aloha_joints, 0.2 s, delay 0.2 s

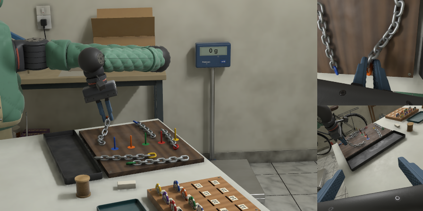R joints 50 43 -26 128 -102 65 9, 688 -110 186, 46 80 -39, 85 -53 -7, 110. L joints 87 56 -76 113 -100 105 30, 734 319 53, 12 19 -98, -40 -89 -22, 13. Torso joints 442. Camera 2373 -289 617, -86 42 -29, 45 89 -2
[1.515, 0.979, -1.333, 1.974, -1.744, 1.840, 0.522, 0.12, 0.864, 0.757, -0.458, 2.239, -1.783, 1.140, 0.163, 1.00, 0.442]

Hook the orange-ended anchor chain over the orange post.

[1.520, 1.125, -1.362, 2.043, -2.065, 1.582, -0.206, 0.00, 0.863, 0.756, -0.458, 2.239, -1.784, 1.141, 0.162, 1.00, 0.442]
